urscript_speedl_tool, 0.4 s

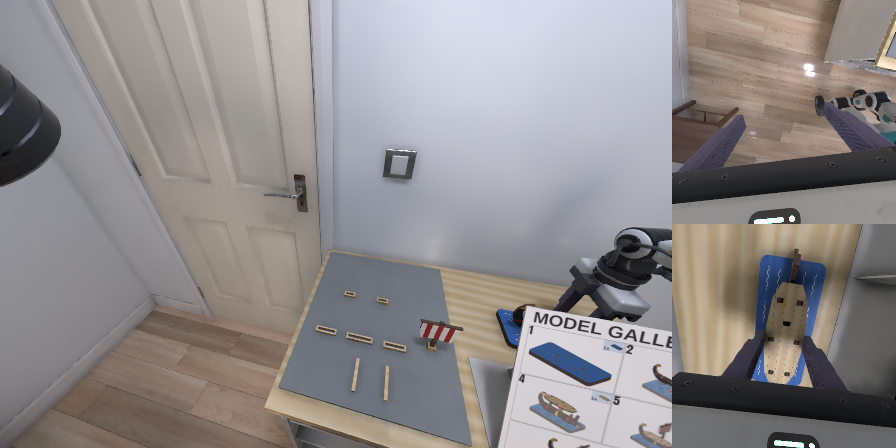R 575 522 319, 1 100 0, -25 0 -97, 60. L -527 225 114, 0 100 0, 99 0 11, 128. Base. Camera 593, 0 57 82, 100 0 0

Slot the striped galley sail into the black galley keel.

speedl(in_tool([0.000, -0.002, -0.016, 0.00, 0.00, 0.00]), a=5) # right
rq_move(100) # right
speedl(in_tool([0.000, 0.000, 0.000, 0.00, 0.00, 0.00]), a=5) # left
rq_move(0) # left
set_base([0.000, 0.000, 0.000])
